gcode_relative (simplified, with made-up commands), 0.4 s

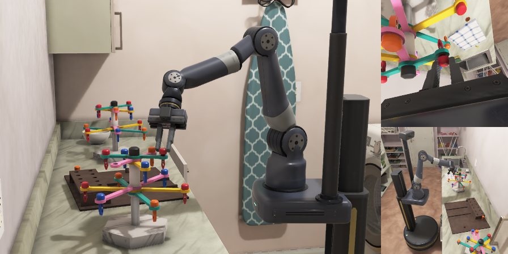R 482 313 278, 12 63 -77, -98 19 0, 21. Base. Camera 400 1821 633, 0 -98 -19, -100 0 0

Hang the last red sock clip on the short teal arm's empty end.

G91 G1 X-0.1 Y-0.2 Z-5.7 A0.0 B0.0 C0.0 S0.0
